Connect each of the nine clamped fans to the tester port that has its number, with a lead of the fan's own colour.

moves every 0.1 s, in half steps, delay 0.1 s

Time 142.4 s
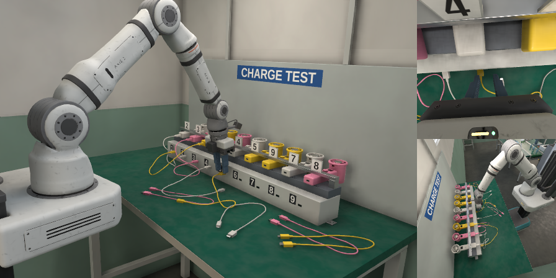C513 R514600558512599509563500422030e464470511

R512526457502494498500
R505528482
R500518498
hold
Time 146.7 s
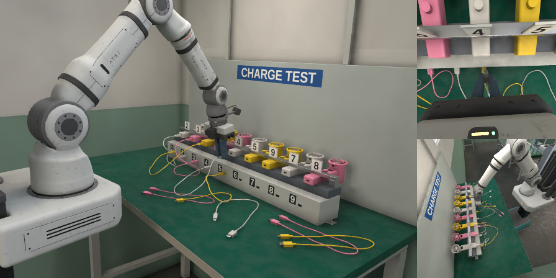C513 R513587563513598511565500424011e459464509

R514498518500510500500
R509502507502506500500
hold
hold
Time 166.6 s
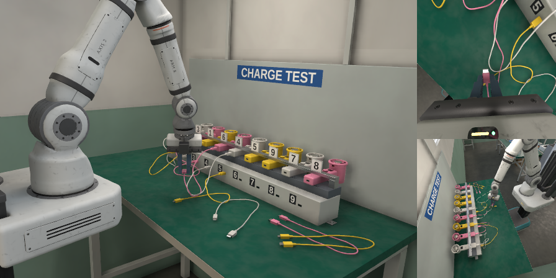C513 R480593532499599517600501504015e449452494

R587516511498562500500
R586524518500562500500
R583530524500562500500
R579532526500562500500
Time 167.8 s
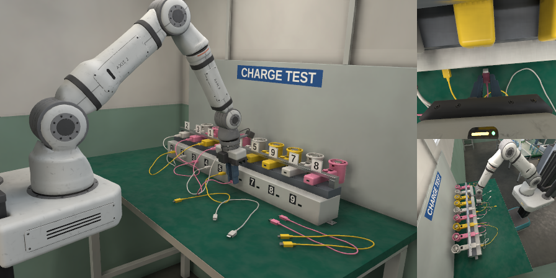C513 R523605543512599510561500420015e471472505

hold
hold
hold
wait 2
R502498502498502500500
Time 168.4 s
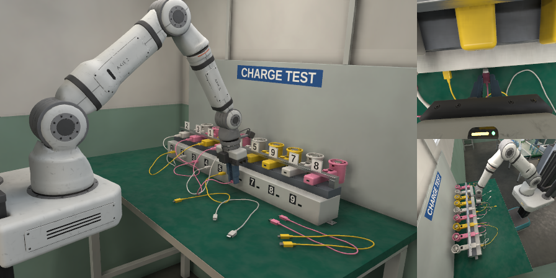C513 R523605544512599510561500421015e471472505

R503498505
R505500507
R507500505
R509500505
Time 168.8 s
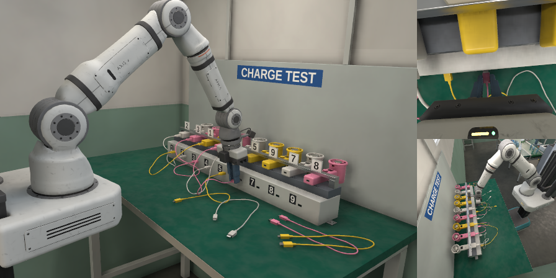C513 R524605545512599509560500420015e471472506

R509500507
R513500510502500498500
R518500513
R522500517503500496500
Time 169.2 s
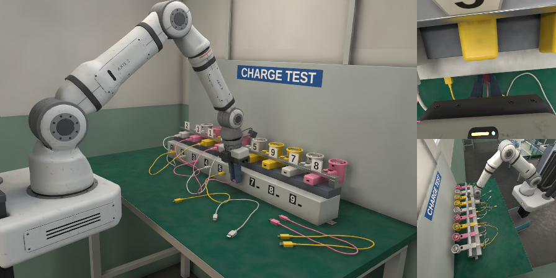C513 R525605546512599509560500420015e472474507

R524500518503500494500
hold
hold
hold
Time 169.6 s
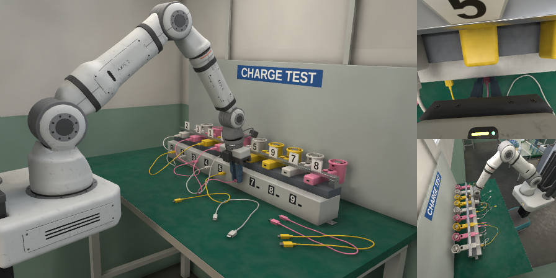C513 R526605547512599509560499420015e473475507

R513498510503500496500
R505498505502500498500
R502500502
R500500500502500500500
hold
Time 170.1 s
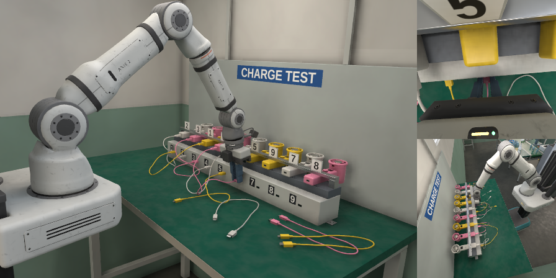C513 R526605547512599509560500420015e472474507

hold
R498498500498500500515
hold
R498500500500500500500
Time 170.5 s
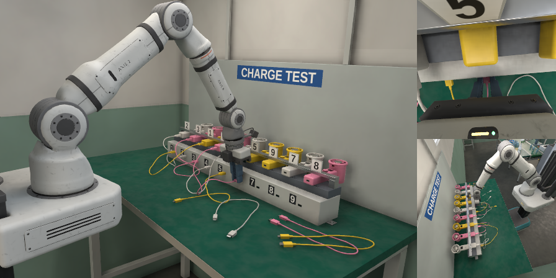C513 R526605547512599509560500420015e472474507

R500500498
R500498498500500500496
R498484498
R492470497500498500500
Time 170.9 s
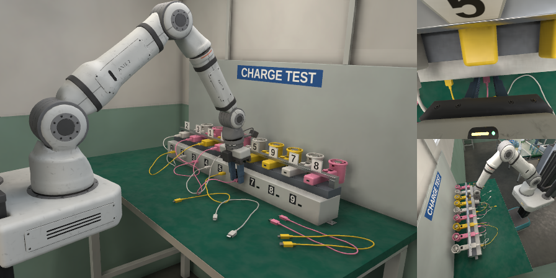C513 R526605547512599509560500420030e472474507

R483468492500482500500
R474478486500466500500
R468490481498450502500
R463498478498440502500
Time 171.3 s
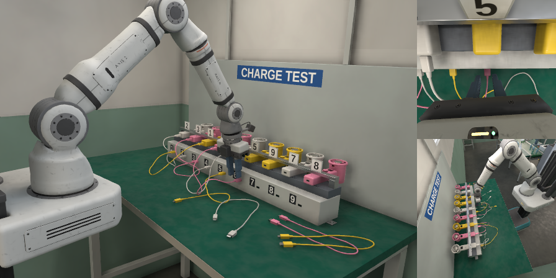C513 R523599545511599510570500428026e469469504

R461502478498434502500
R459502478498434500500
R460502480498434500500
R460502480498434500500
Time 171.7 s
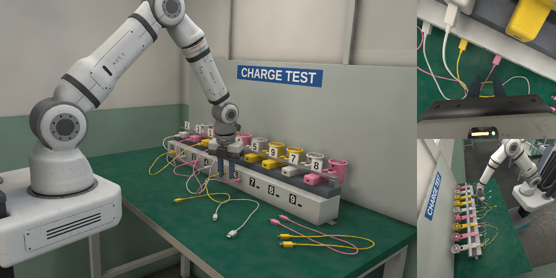C513 R515599541505599512594500466026e467466501

R461504478498434500500
R459502478498434500500
R461502478498432500500
R460502480496432499500
